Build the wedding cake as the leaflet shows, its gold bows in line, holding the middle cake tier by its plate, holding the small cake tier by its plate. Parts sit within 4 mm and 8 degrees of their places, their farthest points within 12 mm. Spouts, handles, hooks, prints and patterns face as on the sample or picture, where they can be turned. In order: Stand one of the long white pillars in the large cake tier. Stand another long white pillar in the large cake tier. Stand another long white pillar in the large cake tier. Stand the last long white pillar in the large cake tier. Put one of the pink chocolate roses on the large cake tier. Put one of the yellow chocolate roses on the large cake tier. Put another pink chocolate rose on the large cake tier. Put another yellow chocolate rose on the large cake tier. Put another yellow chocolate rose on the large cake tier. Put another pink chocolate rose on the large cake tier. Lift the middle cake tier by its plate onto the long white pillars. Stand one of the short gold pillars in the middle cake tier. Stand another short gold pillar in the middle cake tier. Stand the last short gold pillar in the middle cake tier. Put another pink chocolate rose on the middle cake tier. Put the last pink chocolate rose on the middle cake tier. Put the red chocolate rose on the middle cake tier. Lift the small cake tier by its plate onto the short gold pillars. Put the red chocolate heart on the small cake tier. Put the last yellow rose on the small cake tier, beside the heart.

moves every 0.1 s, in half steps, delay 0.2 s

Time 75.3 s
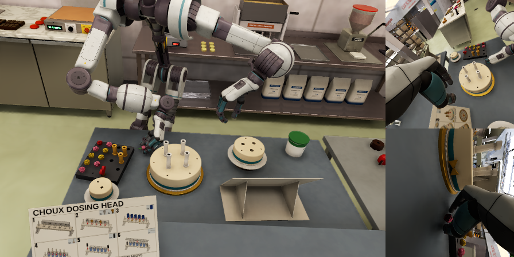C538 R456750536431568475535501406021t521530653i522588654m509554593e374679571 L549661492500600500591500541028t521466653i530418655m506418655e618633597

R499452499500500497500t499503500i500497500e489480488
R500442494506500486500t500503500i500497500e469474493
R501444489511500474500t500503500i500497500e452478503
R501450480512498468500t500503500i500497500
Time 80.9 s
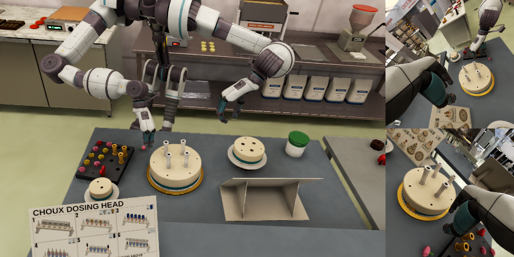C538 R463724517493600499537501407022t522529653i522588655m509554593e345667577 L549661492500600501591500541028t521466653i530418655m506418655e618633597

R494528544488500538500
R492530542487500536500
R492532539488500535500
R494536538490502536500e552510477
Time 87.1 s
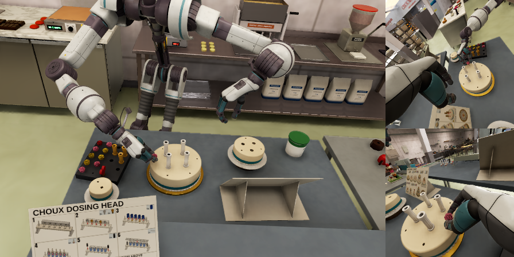C538 R472724492563573527539500408007t522540653i524580654m509555579e348676583 L549661492500600500591500541028t521466653i530418655m506418655e618633597

R500506500
R500504500
R500504500
R500504500
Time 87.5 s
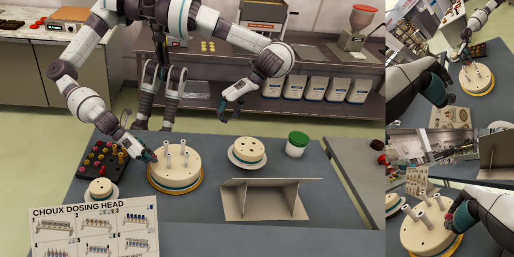C538 R472725491563573527539500408007t522540653i523580655m509556578e348677583 L549661492500600500591500541028t521466653i530418655m506418655e618633597

R500506500
R500506500e500496497
R501506501
R500506500
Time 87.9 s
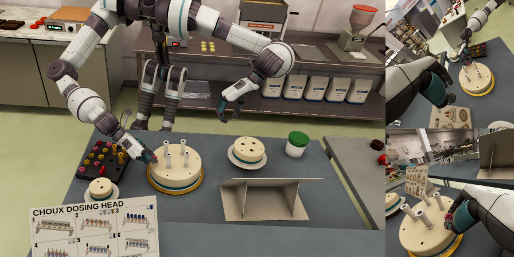C538 R472726491563573527539500408007t522540653i523580655m509556578e349677583 L549661492500600500591500541028t521466653i530418655m506418655e618633597

R500500500 L500500500
hold
hold
hold
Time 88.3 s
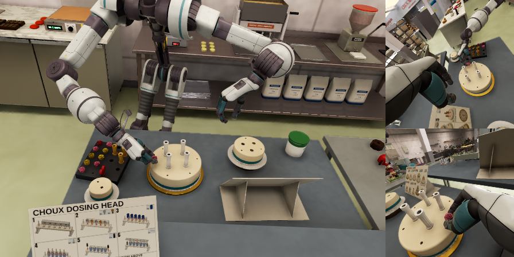C538 R472726491563573527539500408007t523540653i523580655m509556578e348677583 L549661492500600500591500541028t521466653i530418655m506418655e618633597

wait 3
R500502500t500512497i502486496
R500504500i502485496
R500506500t500513497
R500510500
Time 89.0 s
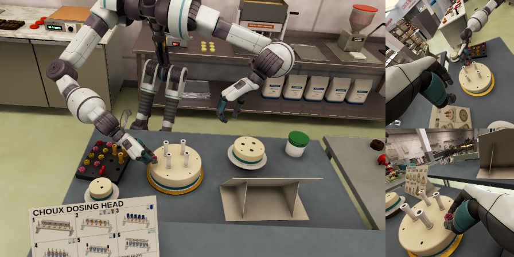C538 R472726491563573527539500408007t522540653i523580655m509556578e348677583 L549661492500600500591500541028t521466653i530418655m506418655e618633597

R500512500
R500512500
R500500500
hold
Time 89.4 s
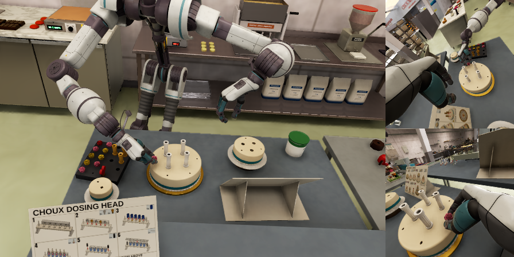C538 R472727491563573527539500408007t522540653i523579655m509556578e349677583 L549661492500600500591500541028t521466653i530418655m506418655e618633597

hold
hold
hold
hold
Rt501515496i502485496
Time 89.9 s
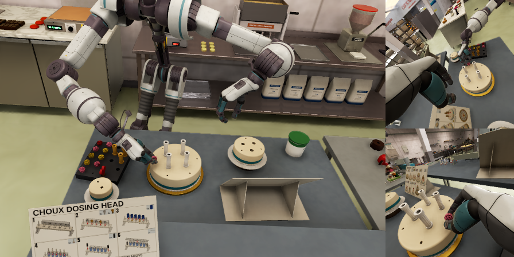C538 R471727491563573527539501408008t522539653i523579655m509556578e349677583 L549661492500600500591500541028t521466653i530418655m506418655e618633597

R500504500t502517495i503483495
R500508500
R500512500
R501514501t500517495
R501518501
R501520501
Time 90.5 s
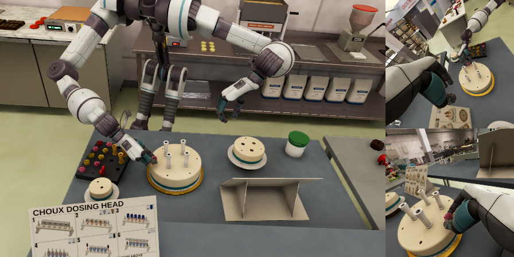C538 R471727491563573527539500408007t523540653i524579655m509556578e349677583 L549660492500600500591500541028t521466653i530418655m506418655e618633597

R501520501
R500500500500500500500
hold
hold
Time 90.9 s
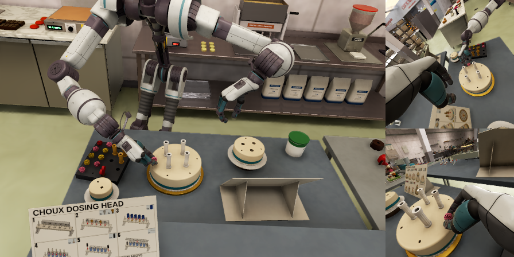C538 R471729491563572527539500408007t523540653i524579655m509556578e349678584 L549661492500600500591500541028t521466653i530418655m506418655e618633597

L500500500
hold
R500502500
Rt500516495i502484495
Rt500508498i501492498
Rt500499500i501500500
Ri500501500
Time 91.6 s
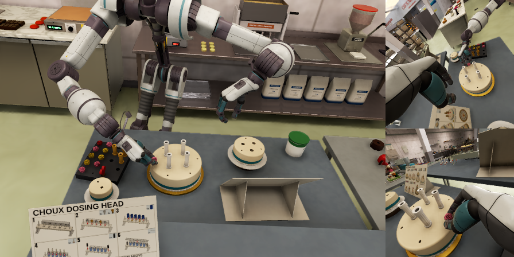C538 R472729491563572527539500408007t522540653i524579655m509556578e349678584 L549661492500600500591500541028t521466653i530418655m506418655e618633597

Rt500499500
Ri499500500
Rt499498500i500501500
Rt499495500i500504500
Rt499495500
Rt499495500
